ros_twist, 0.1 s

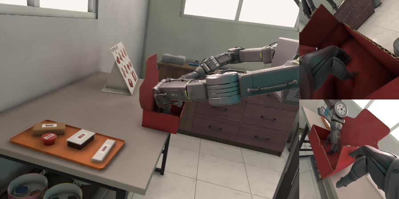R 492 -109 923, 22 15 -96, 79 56 27, 81, tips 13 -10 103, 17 86 105, 4 89 105, -10 90 102, -23 87 86. L 543 42 815, 1 -1 -100, 2 100 -1, 37, tips 13 -17 104, 18 -68 105, 3 -65 105, -10 -68 102, -23 -69 92. Base. Camera 407 1018 1261, 21 -92 -34, -96 -26 12

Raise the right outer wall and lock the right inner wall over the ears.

right_twist: {linear: {x: 0.019, y: 0.030, z: -0.024}, angular: {x: -0.21, y: 0.28, z: 0.51}}
right_gripper: {position: 0.080}
right_thumb: {thumb_x: 0.000, thumb_y: 0.000, thumb_z: 0.000}
right_index: {index_x: -0.003, index_y: 0.015, index_z: -0.009}
right_middle: {middle_x: 0.000, middle_y: 0.000, middle_z: 0.000}
right_ring: {ring_x: 0.000, ring_y: 0.000, ring_z: 0.000}
right_little: {little_x: 0.000, little_y: 0.000, little_z: 0.000}
left_twist: {linear: {x: 0.000, y: 0.000, z: 0.000}, angular: {x: 0.00, y: 0.00, z: 0.00}}
left_gripper: {position: 0.039}
left_thumb: {thumb_x: 0.000, thumb_y: 0.000, thumb_z: 0.000}
left_index: {index_x: 0.000, index_y: 0.000, index_z: 0.000}
left_middle: {middle_x: 0.000, middle_y: 0.000, middle_z: 0.000}
left_ring: {ring_x: 0.000, ring_y: 0.000, ring_z: 0.000}
left_little: {little_x: 0.000, little_y: 0.000, little_z: 0.000}
cmd_vel: {linear: {x: 0.000, y: 0.000}, angular: {z: 0.00}}
